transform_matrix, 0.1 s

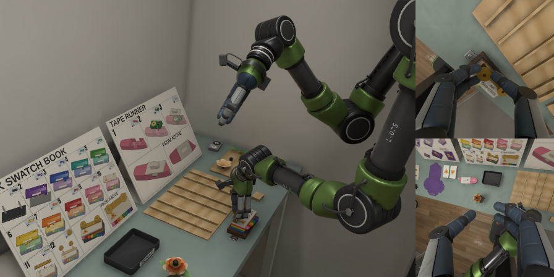R 460 160 1270, 31 31 -90, 29 -93 -22, 31, tips 0 -24 145, 12 24 147, -12 23 147. L 445 -2 891, 0 0 -100, 69 -73 0, 15, tips 0 18 145, 12 -14 146, -12 -14 146. Base. Camera 117 996 1675, 37 -81 -46, -89 -46 9
right matrix: 0.905 0.294 0.308 0.460 0.197 -0.930 0.310 0.160 0.377 -0.220 -0.900 1.270; gripper: 0.031; thumb: 0.000 -0.024 0.145; index: 0.012 0.024 0.147; middle: -0.012 0.023 0.147
left matrix: 0.726 0.688 -0.002 0.445 0.688 -0.726 0.002 -0.002 0.000 -0.003 -1.000 0.891; gripper: 0.015; thumb: 0.000 0.018 0.145; index: 0.012 -0.014 0.146; middle: -0.012 -0.014 0.146
base: 0.000 0.000 0.000

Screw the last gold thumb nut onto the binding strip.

right matrix: 0.905 0.294 0.308 0.459 0.197 -0.930 0.309 0.160 0.377 -0.219 -0.900 1.270; thumb: 0.000 -0.024 0.146
left matrix: 0.726 0.687 -0.001 0.445 0.687 -0.726 0.002 -0.002 0.000 -0.002 -1.000 0.887; gripper: 0.000; thumb: 0.000 0.009 0.142; index: 0.012 -0.006 0.143; middle: -0.012 -0.007 0.143
